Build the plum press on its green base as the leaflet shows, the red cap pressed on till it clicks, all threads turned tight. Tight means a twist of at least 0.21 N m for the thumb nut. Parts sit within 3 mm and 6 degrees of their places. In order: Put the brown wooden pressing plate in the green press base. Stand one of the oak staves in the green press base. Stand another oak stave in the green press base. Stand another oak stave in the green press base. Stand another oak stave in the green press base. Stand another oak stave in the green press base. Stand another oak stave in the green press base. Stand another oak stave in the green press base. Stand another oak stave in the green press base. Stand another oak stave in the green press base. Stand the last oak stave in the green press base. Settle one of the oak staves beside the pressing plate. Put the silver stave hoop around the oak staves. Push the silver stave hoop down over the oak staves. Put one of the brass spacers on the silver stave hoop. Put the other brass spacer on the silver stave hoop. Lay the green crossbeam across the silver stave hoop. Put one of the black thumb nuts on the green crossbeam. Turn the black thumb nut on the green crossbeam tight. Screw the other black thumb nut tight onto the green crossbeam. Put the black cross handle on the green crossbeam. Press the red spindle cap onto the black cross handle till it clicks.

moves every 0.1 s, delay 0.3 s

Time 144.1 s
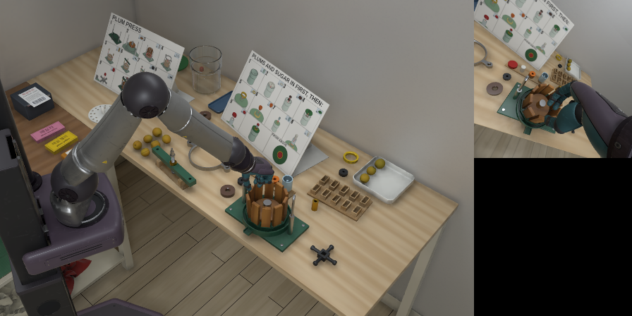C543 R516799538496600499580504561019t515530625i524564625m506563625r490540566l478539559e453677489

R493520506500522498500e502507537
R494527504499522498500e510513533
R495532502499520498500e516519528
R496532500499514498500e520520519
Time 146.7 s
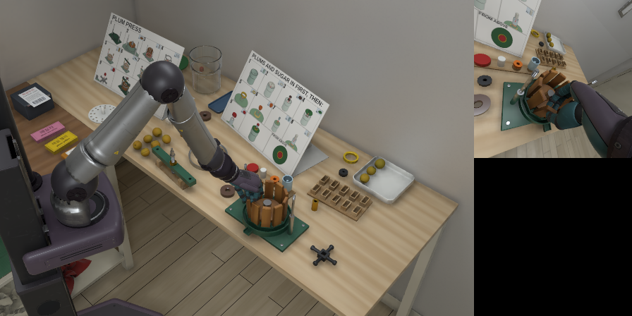C543 R513818541500600500598500520007t515538624i524559625m506560625r490540563l479539557e460685508

R505499500r500500497l500500498
hold
hold
Rt501508498r500501498l500501498
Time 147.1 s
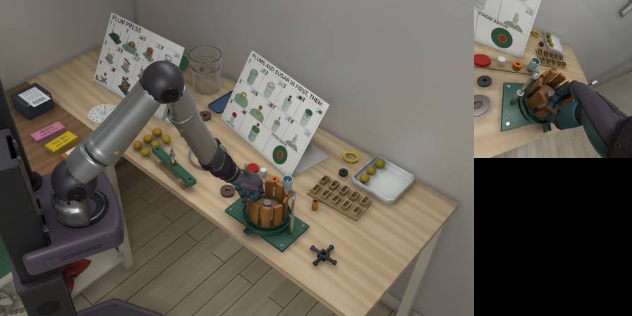C543 R513818541500600500598500520006t515538624i524559625m506559625r490540560l479540554e460686508

hold
hold
Rt501508497r499501499l500501499
hold
R500499499
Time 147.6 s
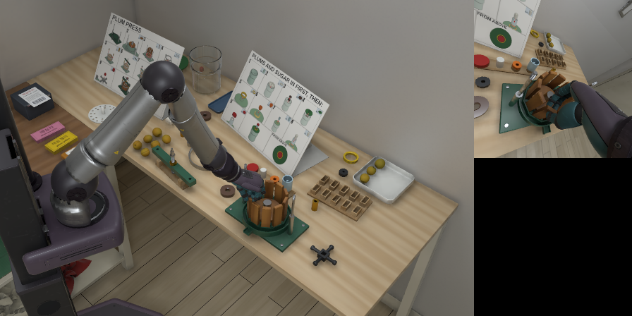C543 R514818542500600500598500520006t515538624i524559625m506559625r490541556l478541551e460686508

Rr500502499
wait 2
Rt501504499i500498499m500498499
R499499499t500500501i500499500m500499500r500499500
Rt500498500i500502500m500502500
Rt500496500i500504500m500504500
Rt500496499i500505500m500505500
Rt500495500i500503500m500503500r500499501l500500501
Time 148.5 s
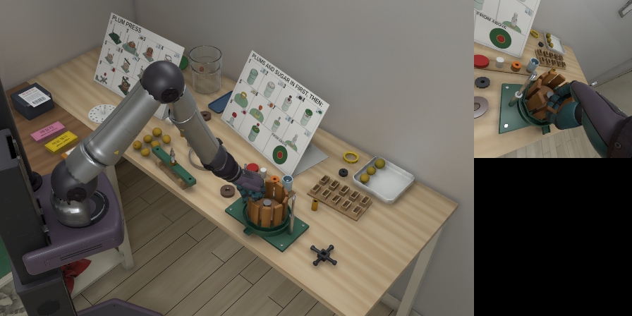C543 R514817541500600500598500520009t515537625i524560625m507560625r490542556l478541551e460686508

Rt500496500i500501500m500501500r500499502l501498503
Rr500499506l500499504
R499492499t500498500r500499504l501497504
R499479499l500499505
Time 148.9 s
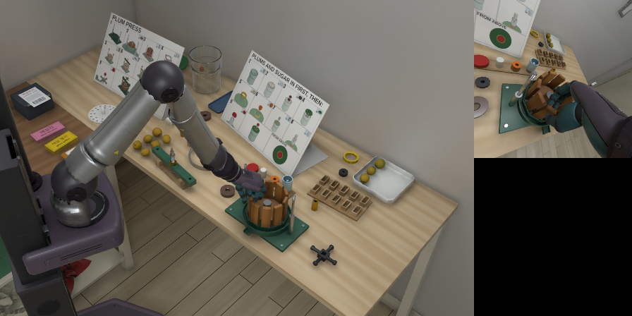C543 R514817541500600500598500520018t515532624i524564625m507564625r490541557l478541552e460686508

R499466499r500500505
R499458500
R499455499l501500502
R500455499
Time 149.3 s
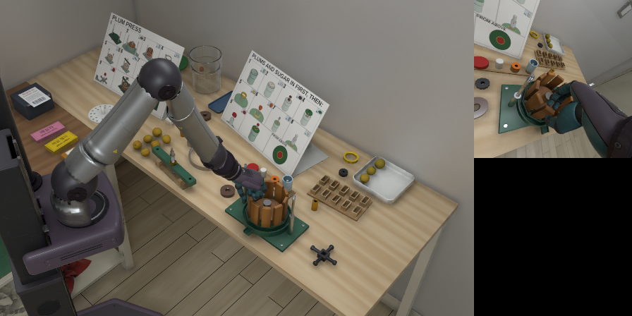C543 R514814541500600500598500520019t515530624i524564625m507564625r490540561l479539557e459684509

R500461500r500500501e454483531
R500473500l500500501e467490524
Re482496515
hold
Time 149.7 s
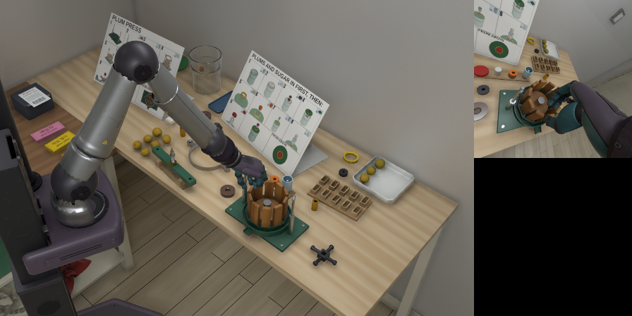C543 R514799541500600500598500520019t515530624i524564625m507564625r490540566l479539559e442674515

hold
hold
hold
Rt500499501i500502501m500499500
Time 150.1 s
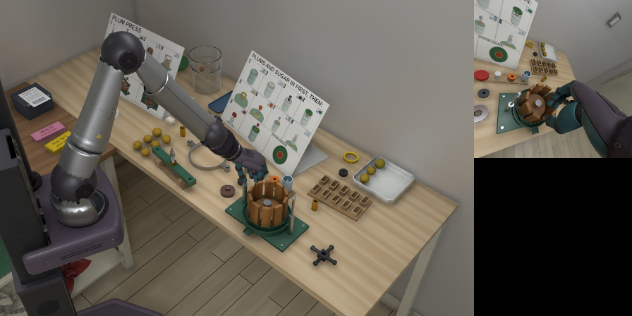C543 R514796541500600500598500520019t515530624i524564625m507564625r490540566l479539560e437673519

Rt500490502i499512503m499492494
Rt500475502i498527502m498481477
Rt500466499i495533499m499481461
Rt500468497i492529496m500489459
Rt500479496m501500475
Rm501501487
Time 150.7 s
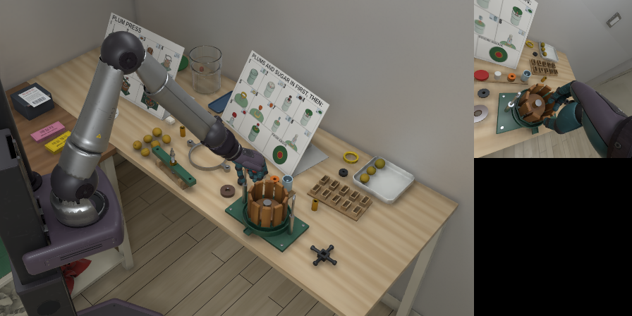C543 R514796541500600500598500520037t515514627i523583628m506549610r490540566l479539560e437673519

hold
Rt500499500
R498500501500501500500t500508502i499493502
R490501510502505500500t500516501i499484500e489502518
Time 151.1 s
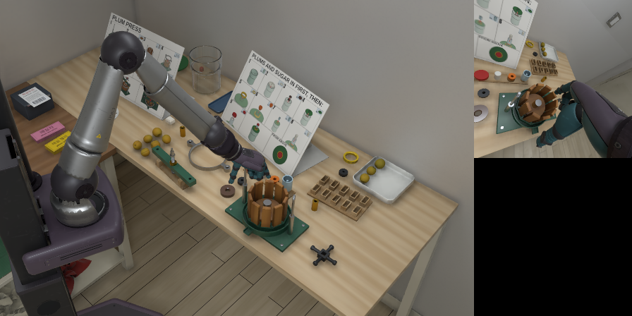C543 R514796541500600500598500520072t515488623i515605624m506545576r490540566l479539560e437673519

R479502523503511500500t501516500i500485499e482502523
R469503534505515500500t500511496i500489495
R460504542505520501500t500509491i501488483
R455505548506523501500t500511484
